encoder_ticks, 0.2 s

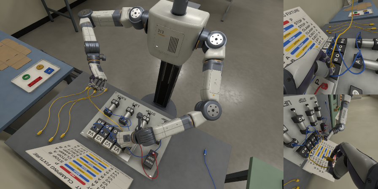R joints 55 73 -58 126 69 -37 -48, 528 -219 258, 75 -5 -66, 6 100 0, 3, tips 17 34 106, 19 58 107, 6 45 62, -10 43 55, -22 42 50. L joints 58 22 -69 67 89 -51 -14, 604 2 67, -25 -26 -93, -65 76 -4, 1, tips 15 -35 124, 16 -57 126, 7 -45 63, -10 -43 56, -22 -42 51. Torso joints 765. Base. Camera 814 211 897, -51 -26 -82, -50 87 3
2669,2883,1385,3486,2830,1631,1506,3,17,34,106,19,58,107,6,45,62,-10,43,55,-22,42,50,2708,2300,1265,2814,3064,1469,1892,1,15,-35,124,16,-57,126,7,-45,63,-10,-43,56,-22,-42,51,765,0,0,2048

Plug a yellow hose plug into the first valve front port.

2671,2878,1385,3480,2834,1628,1502,0,17,40,103,20,51,103,6,45,63,-10,43,55,-22,43,50,2695,2291,1263,2790,3066,1472,1871,0,19,-64,110,22,-27,110,6,-45,63,-11,-42,56,-21,-41,51,765,0,0,2048
